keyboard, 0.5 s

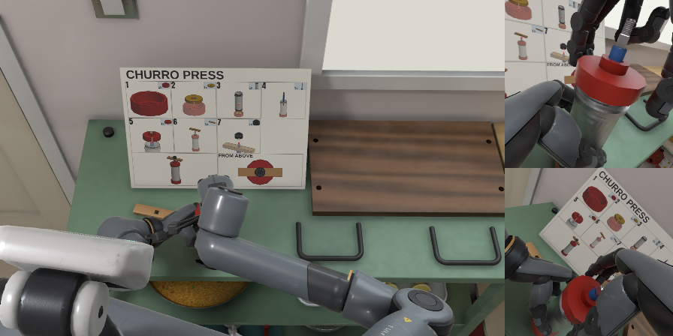R -75 1050 580, 1 100 0, -18 0 98, 80, tips 17 -2 124, 28 94 125, 6 94 124, -13 41 60. L -73 1148 580, 76 62 -20, -26 0 -97, 48, tips 16 -14 124, 26 -76 125, 6 -80 125, -14 -43 56. Base. Camera 1223, 0 84 55, 100 0 0

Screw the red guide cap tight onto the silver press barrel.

R> a1 q51 thumb 0 1 0 ring 0 -1 5 L> x15 thumb 0 3 1 index 0 -1 0 middle 0 -1 0
